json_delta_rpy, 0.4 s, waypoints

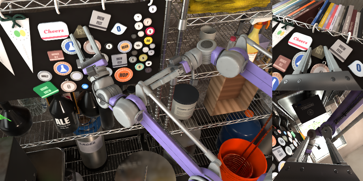R 526 -43 1402, 45 86 -23, -67 50 54, 61. L 797 -9 1525, 73 -32 60, -64 -63 44, 43. Camera 255 459 1945, 39 -59 -71, -83 -55 0

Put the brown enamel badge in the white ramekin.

{"right": {"position": {"x": 0.4, "y": 0.2, "z": 0.1}}, "left": {"position": {"x": -3.0, "y": 4.1, "z": -0.1}, "grip": 0.42}}
